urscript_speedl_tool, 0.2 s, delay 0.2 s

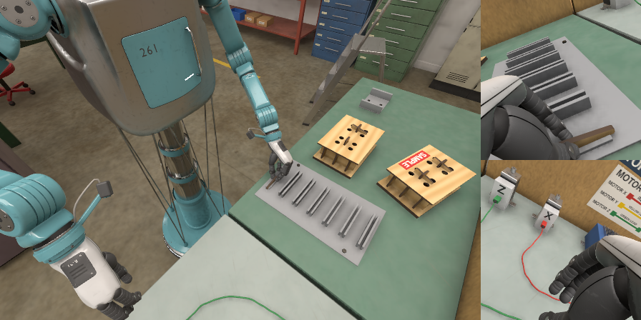R -215 471 112, 12 99 8, 56 0 -83, 23, tips 15 28 124, 21 65 126, 4 66 125. L 113 685 527, -21 92 -33, -80 3 60, 0, tips 15 -38 124, 16 -56 125, 7 -44 69. Base. Camera 1587, -2 74 67, 100 2 0

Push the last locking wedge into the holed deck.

speedl(in_tool([0.000, 0.000, 0.000, 0.00, 0.00, 0.00]), a=5) # right
rq_move(195) # right
set_thumb([0.000, 0.000, 0.000]) # right
set_index([0.000, 0.000, 0.000]) # right
set_middle([0.000, 0.000, 0.000]) # right
speedl(in_tool([0.103, -0.013, -0.239, 0.00, 0.00, 0.00]), a=5) # left
rq_move(255) # left
set_thumb([0.000, 0.000, 0.000]) # left
set_index([0.000, 0.000, 0.000]) # left
set_middle([0.000, 0.000, 0.000]) # left
set_base([0.000, 0.000, 0.00])
